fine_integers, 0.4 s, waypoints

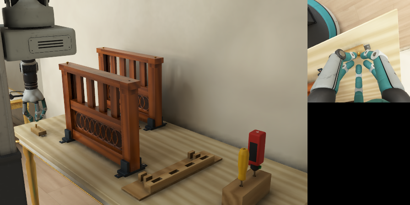R 176 563 74, 0 0 -100, 92 39 0, 26, tips 0 -21 147, 20 -6 146, 12 17 146, -12 17 146, -20 -6 146. Base. Camera -218 -1111 650, 52 80 -30, 84 -55 -1
17591,56342,7361,17368,26127,20,2564,0,-2114,14658,1969,-637,14615,1231,1677,14637,-1194,1668,14634,-1998,-620,14629,0,0,0

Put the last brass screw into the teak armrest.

17669,56391,6098,17503,26089,16,1815,0,-1614,14458,1469,-437,14315,831,1177,14337,-794,1168,14334,-1398,-421,14329,-38,-29,0
